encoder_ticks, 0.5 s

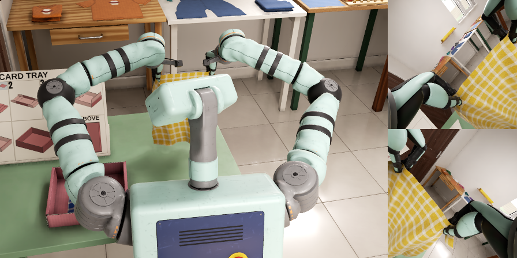R joints 118 62 -67 94 101 -90 79, 638 -117 283, 17 5 -98, 97 16 17, 0, tips 13 33 106, 19 40 105, 2 38 105. L joints 128 53 -79 90 101 -90 92, 635 54 283, 17 -4 -98, -98 7 -17, 0, tips 14 -33 106, 18 -42 106, 3 -36 104. Torso joints 127. Base. Camera -636 157 972, 81 -14 -57, -16 -99 3
3392,2754,1282,3113,3197,1028,2950,0,13,33,106,19,40,105,2,38,105,3505,2650,1153,3068,3201,1027,3094,0,14,-33,106,18,-42,106,3,-36,104,127,0,0,2048

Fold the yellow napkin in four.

3365,2747,1277,3104,3166,1051,2951,0,14,49,100,17,31,101,4,33,102,3479,2635,1149,3055,3167,1051,3096,0,14,-45,101,17,-34,103,3,-36,104,127,0,0,2048
